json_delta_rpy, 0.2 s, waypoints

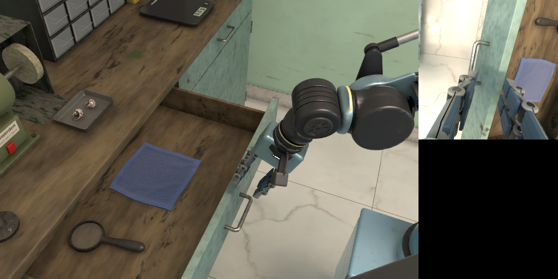R 123 463 183, 0 38 -93, 1 93 38, 40. Camera -425 324 868, 64 28 -71, 40 -92 0

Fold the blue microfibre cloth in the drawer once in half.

{"arm": {"position": {"x": 14.2, "y": 52.4, "z": 6.2}, "rotation": {"roll": -5.9, "pitch": -0.1, "yaw": 0.0}, "grip": 0.34}}
